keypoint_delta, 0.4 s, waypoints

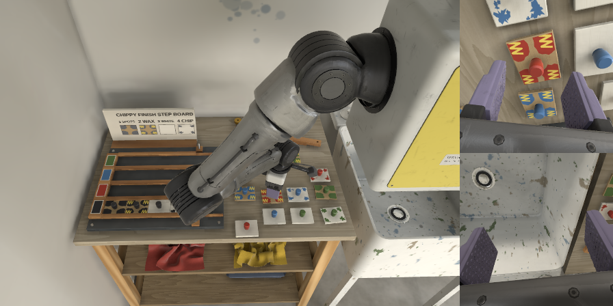R 565 715 643, -13 99 -2, -95 -13 -27, 94. L 151 861 642, 0 100 0, -35 0 -94, 60. Base. Camera 1743, 0 74 67, 100 0 0

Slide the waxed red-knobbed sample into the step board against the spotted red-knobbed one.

R500500500 L493536502510500525490500473 B500500500
